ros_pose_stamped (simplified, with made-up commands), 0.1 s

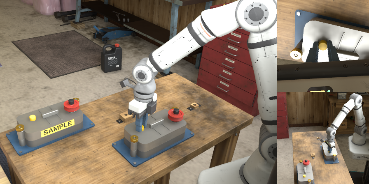R 375 307 85, 0 0 -100, 53 -85 0, 20. Base. Camera -397 703 746, 77 -37 -51, -40 -91 6
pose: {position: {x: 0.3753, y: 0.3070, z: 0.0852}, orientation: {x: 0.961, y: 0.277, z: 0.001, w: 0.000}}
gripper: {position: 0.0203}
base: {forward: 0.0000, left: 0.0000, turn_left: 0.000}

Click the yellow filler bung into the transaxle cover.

pose: {position: {x: 0.3749, y: 0.3071, z: 0.0840}, orientation: {x: 0.961, y: 0.277, z: 0.001, w: 0.001}}
gripper: {position: 0.0402}
base: {forward: -0.0001, left: 0.0000, turn_left: 0.000}
